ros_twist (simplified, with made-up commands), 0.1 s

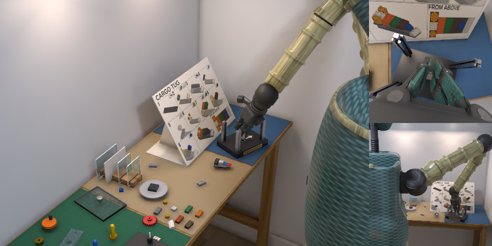R 632 -500 76, 47 -18 -87, -35 -94 0, 11. Base. Camera -68 1049 1116, 45 -73 -52, -85 -53 0

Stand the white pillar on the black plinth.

twist: {linear: {x: 0.006, y: -0.001, z: -0.017}, angular: {x: 0.00, y: 0.00, z: 0.00}}
gripper: {position: 0.006}
cmd_vel: {linear: {x: 0.000, y: 0.000}, angular: {z: 0.00}}
